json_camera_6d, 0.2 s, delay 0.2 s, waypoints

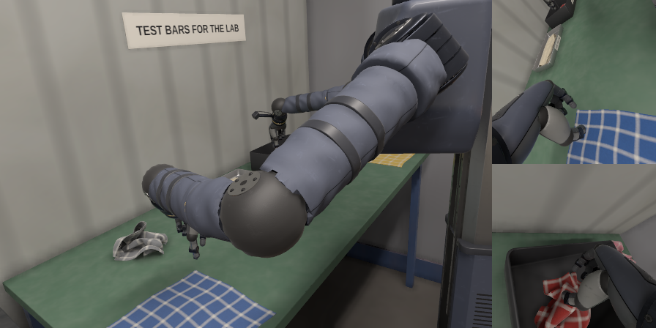R 132 -77 1594, 10 95 31, -11 -30 95, 25, tips 15 19 124, 15 74 125, 6 44 74, -10 40 66, -22 39 60. L -106 188 804, 8 95 30, -15 31 -94, 22, tips 15 -21 124, 15 -72 126, 7 -44 74, -10 -40 66, -21 -39 59. Base. Camera 530, -9 -95 -31
{"right": {"position": [0.132, -0.077, 1.594], "rotation": [-0.989, 0.128, -0.073, -0.109, -0.298, 0.948], "gripper": 0.025, "thumb": [0.015, 0.019, 0.124], "index": [0.015, 0.074, 0.125], "middle": [0.006, 0.044, 0.074], "ring": [-0.010, 0.040, 0.066], "little": [-0.022, 0.039, 0.060]}, "left": {"position": [-0.106, 0.188, 0.804], "rotation": [0.985, -0.033, -0.168, -0.150, 0.314, -0.938], "gripper": 0.022, "thumb": [0.015, -0.021, 0.124], "index": [0.015, -0.072, 0.126], "middle": [0.007, -0.044, 0.074], "ring": [-0.010, -0.040, 0.066], "little": [-0.021, -0.039, 0.059]}, "base": [0.000, 0.000, 0.000]}

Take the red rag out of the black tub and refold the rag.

{"right": {"position": [0.136, -0.039, 1.607], "rotation": [-0.995, 0.070, 0.067, 0.043, -0.311, 0.949], "gripper": 0.023, "thumb": [0.015, 0.020, 0.124], "index": [0.015, 0.074, 0.125], "middle": [0.006, 0.044, 0.074], "ring": [-0.010, 0.040, 0.066], "little": [-0.022, 0.039, 0.060]}, "left": {"position": [-0.106, 0.189, 0.805], "rotation": [0.985, -0.033, -0.168, -0.150, 0.314, -0.938], "gripper": 0.022, "thumb": [0.015, -0.021, 0.124], "index": [0.015, -0.072, 0.125], "middle": [0.007, -0.044, 0.073], "ring": [-0.010, -0.041, 0.065], "little": [-0.021, -0.039, 0.059]}, "base": [0.000, 0.000, 0.001]}
